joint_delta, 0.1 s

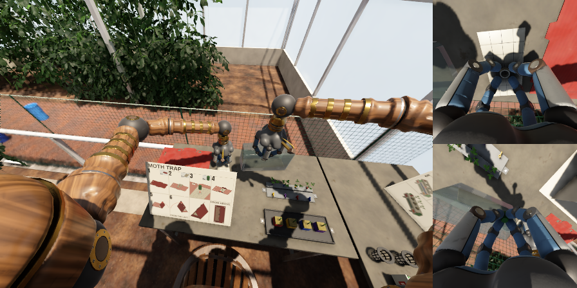R joints 43 99 -99 116 94 -78 -10, 601 -146 1056, 0 0 -100, 14 99 0, 12, tips 0 -16 178, 16 0 178, 0 16 178, -17 0 178. L joints 29 76 -106 89 76 -75 26, 689 75 840, 0 0 -100, -79 62 0, 31, tips 0 25 179, 25 0 179, 0 -25 179, -25 0 179. Torso joints 387. Base. Camera 115 13 1630, 66 12 -74, 17 -98 0

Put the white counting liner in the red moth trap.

R500500500499500500499488t500508495i494501497m500485491r506501497 L500498499499499502499490t500495500i495500500m500505500r505500500 B500500500
